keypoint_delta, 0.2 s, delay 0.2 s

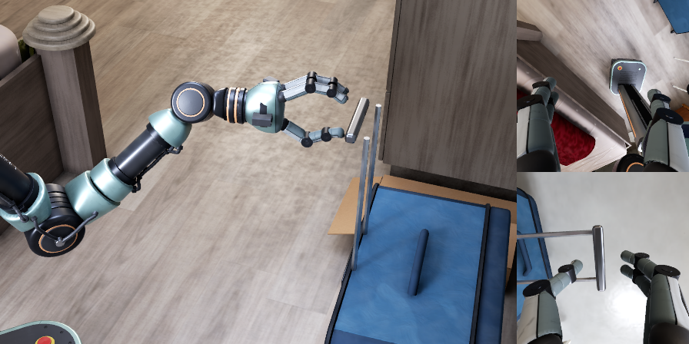R 124 662 1032, 99 0 -14, 0 -100 0, 55, tips 0 -38 145, 12 33 147, -12 34 147. L -466 551 1480, 0 100 0, 41 0 -91, 126, tips 0 75 145, 12 -74 147, -12 -74 147. Camera 1706, 0 60 80, 100 0 0

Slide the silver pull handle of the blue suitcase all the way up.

R449501484499572563500429564t500464500i500540500m500540500 L500500500500500500500499500
